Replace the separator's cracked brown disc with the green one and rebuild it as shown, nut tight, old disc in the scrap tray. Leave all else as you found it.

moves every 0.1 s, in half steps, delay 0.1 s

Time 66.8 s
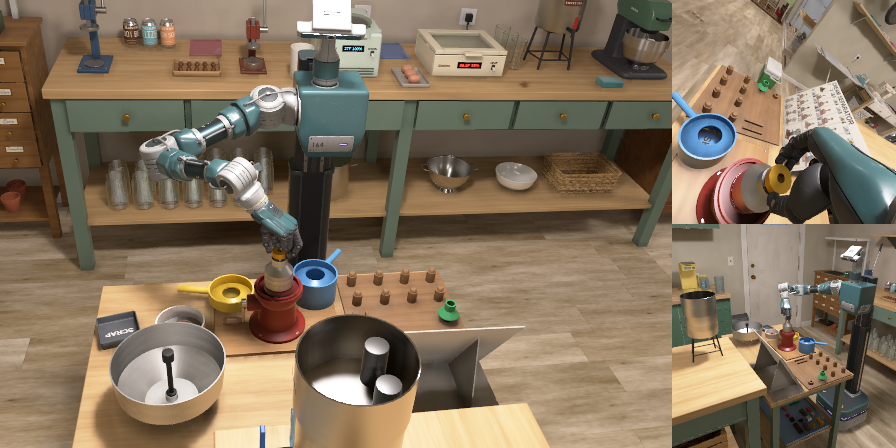C534 R484741571500600500599500483034t515519624i524568626m506569625r490540566l478539560e402712626

Rt501506499i499496499m500498499r500500499l501500499
Rt501513498i499494498m500496498r500500497l501500497
Rt501516497i499491497m500494497
R500498502m500493497r500500497
R500488502i499490497m500492497r500500497l501501497
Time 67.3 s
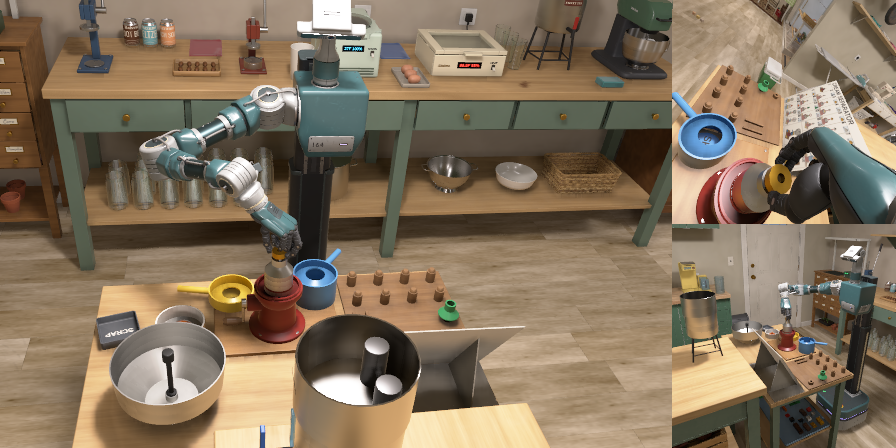C534 R484741571500600500599500483031t515522624i524567626m506568625r490540564l479539557e402712626

R502480504t501514497
R502474504r500500497
R502474502t501513497i498492498m499494498r500500497l500500498
R502484502t501510498i498493499m499495499l500500498
R504494502t501511498r500501497l500500498
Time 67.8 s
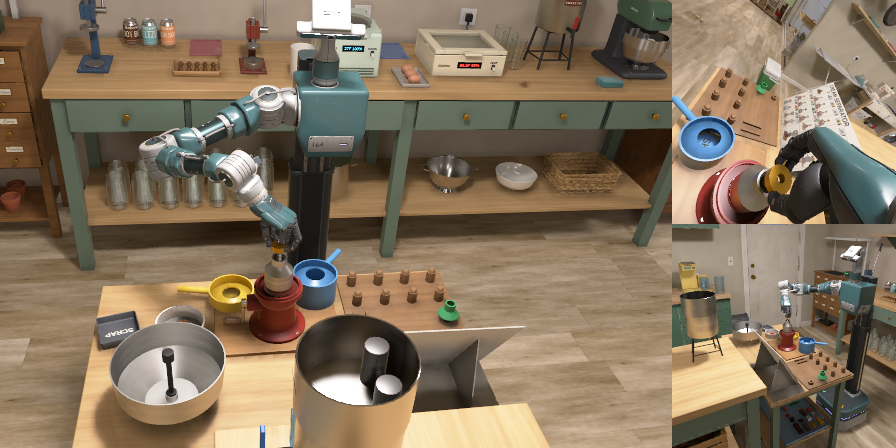C534 R483736571500600500599500483030t515521624i524566625m506567625r490540559l479540554e402711625

Rt501513498i499492498l500501498
Rt501515497i499491497m500494498
R500498500m500493498r500501499
R489498485500504500500l500501499
R477498466500508500500r500501499e498492500
